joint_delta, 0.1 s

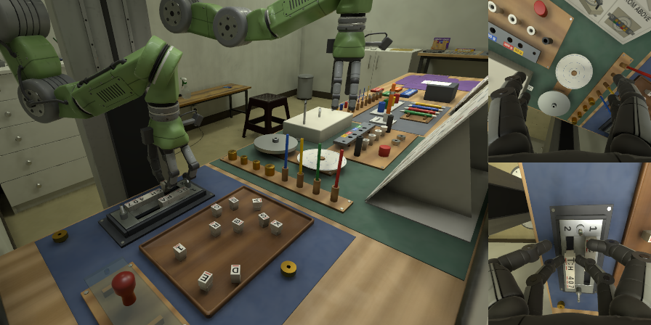R joints -32 -15 16 111 114 158 138, 306 -47 857, -10 -1 -100, 99 10 -10, 46, tips 18 -31 131, 18 31 130, -18 16 148, -18 -15 149. L joints 23 -15 80 48 118 150 -140, 466 364 996, 0 0 -100, 57 -82 0, 126, tips 18 74 147, 18 -74 147, -18 -74 147, -18 74 147. Torso joints 773. Base. Camera 842 -270 1172, -69 57 -45, 65 76 -3

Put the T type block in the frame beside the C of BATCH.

R503496506494492506486501t500500499i500500500m500494498r500506499 B500500500
